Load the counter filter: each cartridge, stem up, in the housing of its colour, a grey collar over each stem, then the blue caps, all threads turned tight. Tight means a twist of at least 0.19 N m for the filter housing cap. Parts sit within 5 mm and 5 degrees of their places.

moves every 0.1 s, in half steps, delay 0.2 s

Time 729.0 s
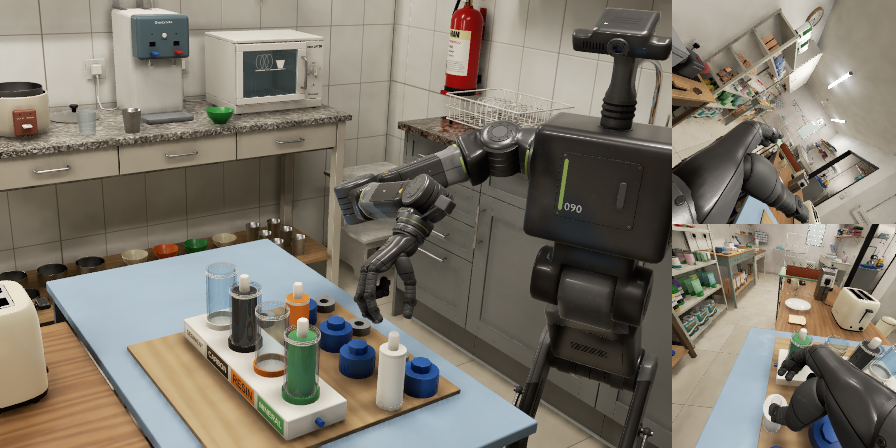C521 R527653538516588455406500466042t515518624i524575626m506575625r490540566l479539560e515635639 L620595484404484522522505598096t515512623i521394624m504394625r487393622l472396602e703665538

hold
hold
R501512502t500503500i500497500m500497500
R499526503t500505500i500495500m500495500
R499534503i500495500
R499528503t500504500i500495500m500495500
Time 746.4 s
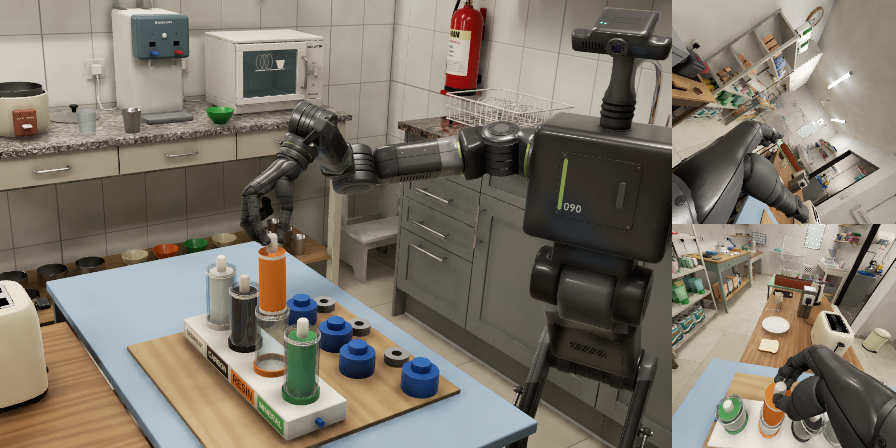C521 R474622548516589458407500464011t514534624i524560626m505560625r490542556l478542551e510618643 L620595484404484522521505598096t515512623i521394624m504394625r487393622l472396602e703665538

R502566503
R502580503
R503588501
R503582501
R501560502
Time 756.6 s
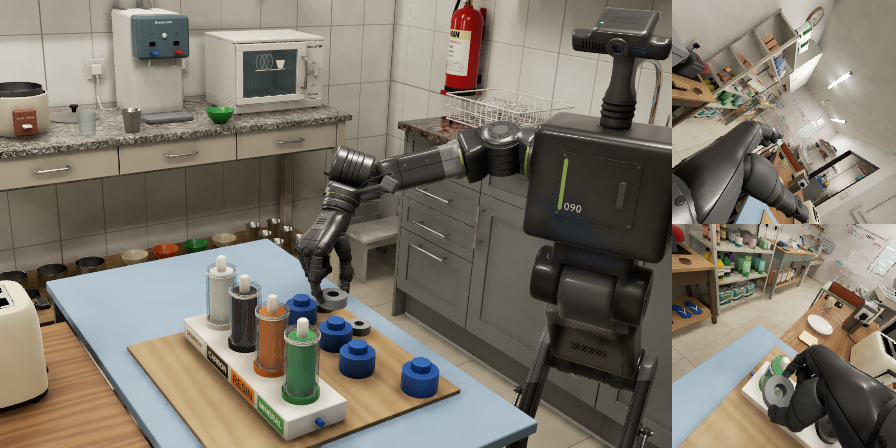C521 R497641537518597483429501430028t515517624i514574625m506545563r490542556l478542551e513624635 L620595484404484522521505598096t515512623i521394624m504394625r487393622l472396602e703665538

R458504455499512503500
R480522479e505500485
R494524499t500527494r500501500
R498510504
hold
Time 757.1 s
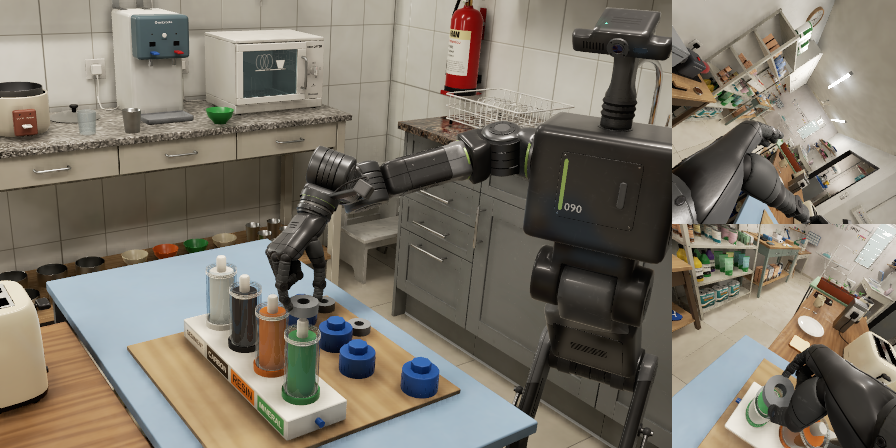C521 R488641527516597482423501436028t515517624i514574625m506545563r490542556l478542551e515622624 L620595484404484522521505598096t515512623i521394624m504394625r487393622l472396602e703665538

hold
hold
hold
hold
R502496503
R503498505
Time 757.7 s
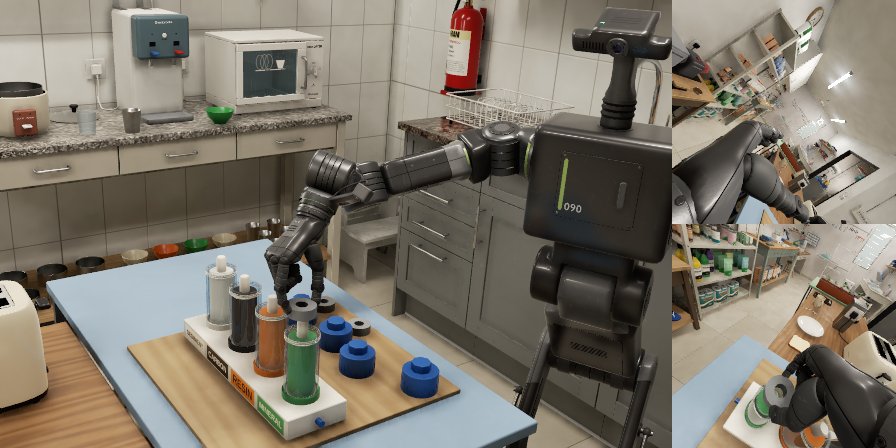C521 R488642527515597482423500436028t514517624i514574625m506545563r490543556l478542551e515622624 L620595484404484522521505598096t515512623i521394624m504394625r487393622l472396602e703665538

hold
hold
hold
R503506501499500498500
R504516500
R504526500
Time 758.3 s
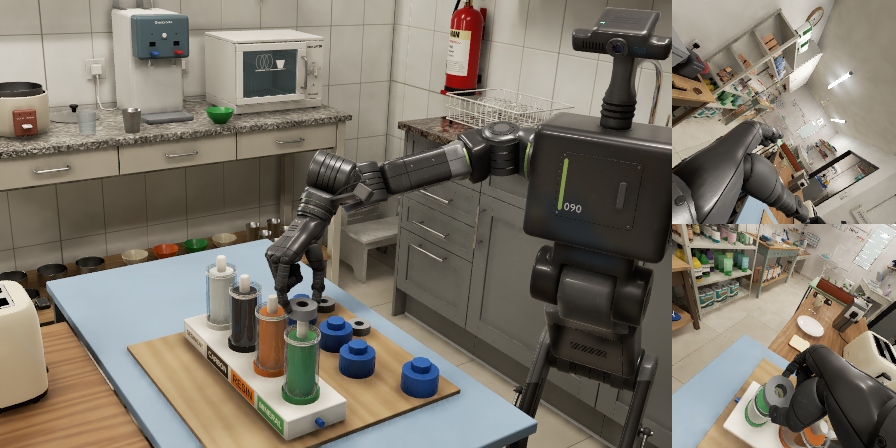C521 R488642527515597482423500436028t514517624i514574625m506545563r490543556l478542551e515622625 L620595484404484522521505598096t515512623i521394624m504394625r487393622l472396602e703665538

R503526501
R501524502
R499520503
R499518503
R502516503
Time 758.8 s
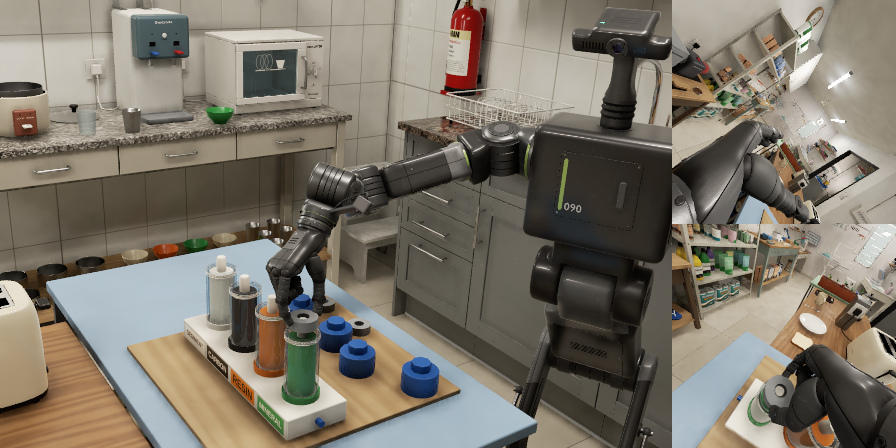C521 R488648527516597481423500436028t514517624i514574625m506545563r490543556l478542551e515626626 L620595484404484522521505598096t515512623i521394624m504394625r487393622l472396602e703665538

R501510502
hold
R501498502
hold
hold
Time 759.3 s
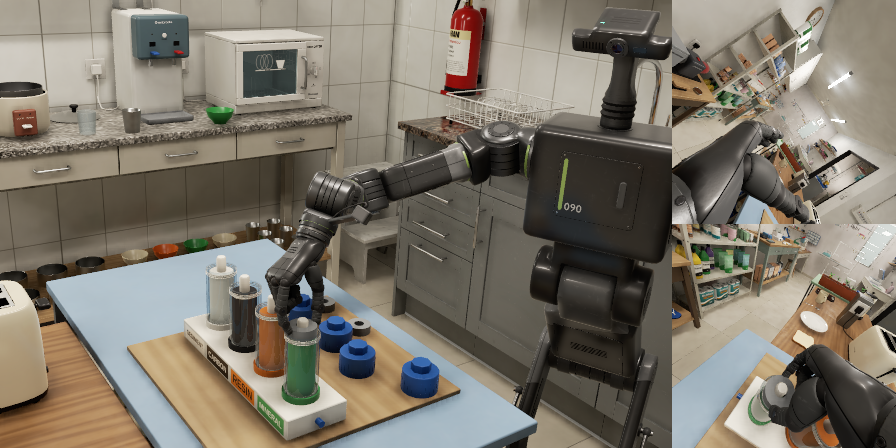C521 R488651527516597481423500436028t514517624i514574625m506545563r490543556l478542551e515627626 L620595484404484522521505598096t515512623i521394624m504394625r487393622l472396602e703665538

R501496502t501514498i503486498
R501494502t499500500i500499500
Rt500499500i500501500
Rt500499500i499501500
Rt500499500i499502500
R503494501t500498500i500502500
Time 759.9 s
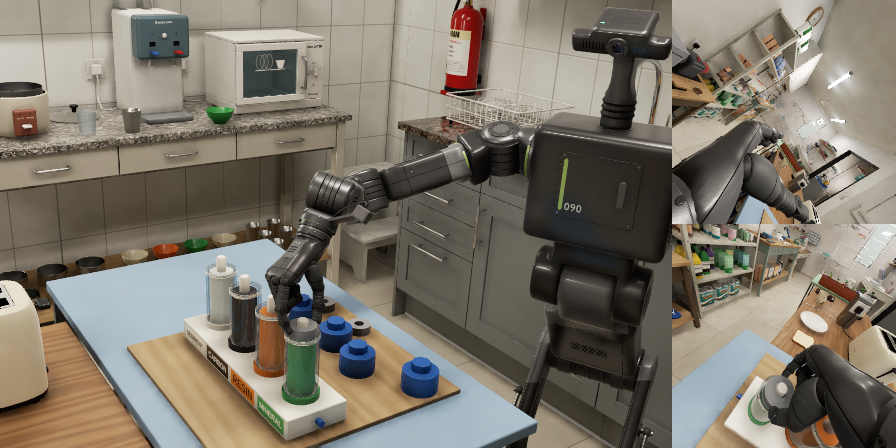C521 R488651527516597481423500436031t513515624i514576625m506545563r490543556l478542551e515627626 L620595484404484522521505598096t515512623i521394624m504394625r487393622l472396602e703665538

R502480503t501492500i501508500m500499504r500500503l500498503
R504462507500498500500t501493500i501509500m500499506r500499504l500499503
R511444529501492502500i501507500m500500506r500498507l501498506
R522442555501484502500t501499500m500500506l501500504
R531470584502474503500m500500505r500500504l500500503
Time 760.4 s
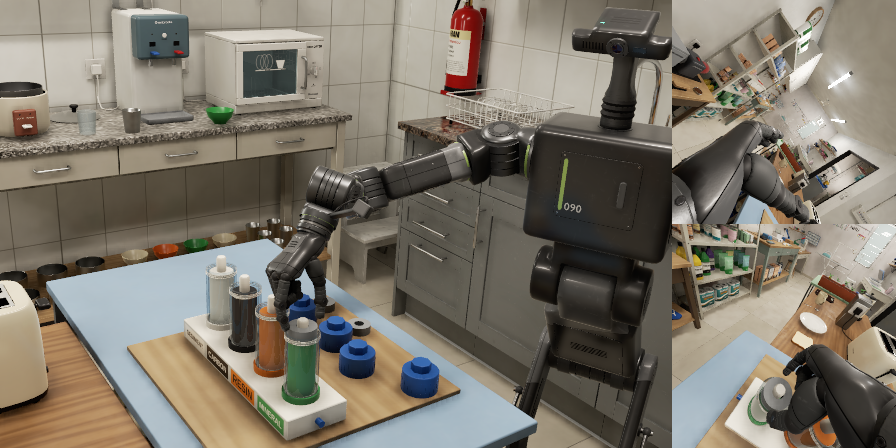C521 R488646528516597481424500435041t514508625i515585626m506544567r490542559l478541553e514624627 L620595484404484522521505598096t515512623i521394624m504394625r487393622l472396602e703665538

R536512600503468505500m500499504r500500502l500500502
R539540608503466505500m500500503r500500502e491504626
R539546608502466503500
R540548607502466503500l501500501
R541546604503466505500r500499501
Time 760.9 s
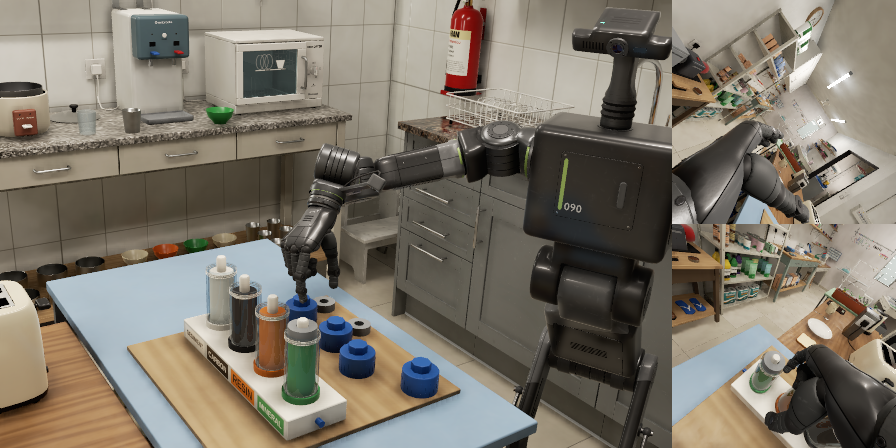C521 R496645549516598486441498419042t515508625i515586626m506544574r490541565l478540558e511624653 L620595485404484522522505597096t515512623i521394624m504394625r487393622l472396602e703665538

R542546606503466505500
R542546606505466504500l500499501
R542546606502466503500
R539546605502466503500
R539546605502466503500
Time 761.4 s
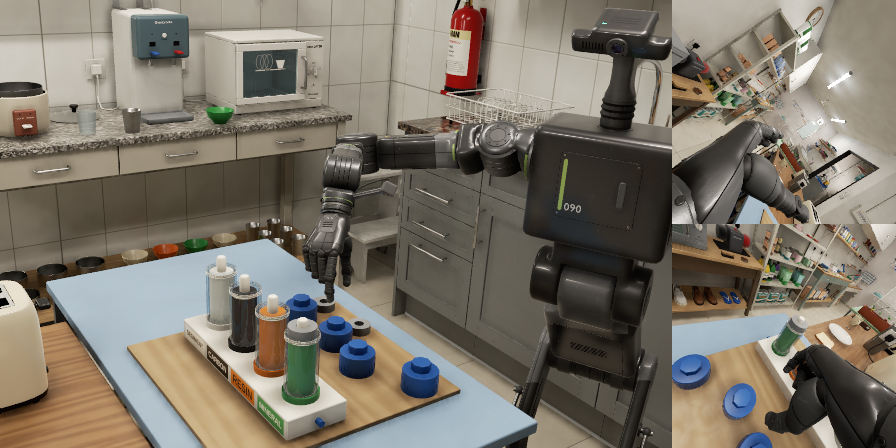C521 R506657576514599493466498406042t515508625i515586626m506544574r490540566l479539559e516612682 L620595485404484522522505597096t515512623i521394624m504394625r487393622l472396602e703665538

R540548602503466505500
R537554594503470505500
R532560582502474503500
R520558551503482501500
R508550524
